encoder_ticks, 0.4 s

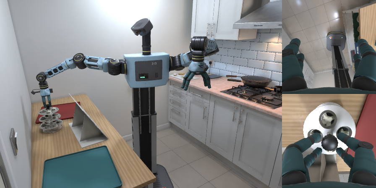R joints 71 126 -116 50 -51 68 -102, -68 -763 214, 0 0 -100, -97 -26 0, 32, tips 18 -24 131, 19 24 131, -19 24 131, -19 -24 131. L joints 122 32 -105 79 -64 98 -45, 514 161 458, 0 0 -100, 0 -100 0, 112, tips 19 66 131, 19 -66 131, -19 -66 131, -19 66 131. Torso joints 873. Base. Camera 1411 -306 760, -93 17 -33, 19 98 -3
2851,3478,723,2616,1463,2817,892,32,18,-24,131,19,24,131,-19,24,131,-19,-24,131,3438,2410,849,2945,1321,3159,1537,112,19,66,131,19,-66,131,-19,-66,131,-19,66,131,873,0,0,2048

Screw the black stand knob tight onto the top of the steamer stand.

2907,3491,752,2613,1378,2845,249,17,18,-13,131,19,12,131,-19,13,131,-19,-12,131,3438,2410,849,2945,1321,3159,1537,112,19,66,131,19,-66,131,-19,-66,131,-19,66,131,873,0,0,2048
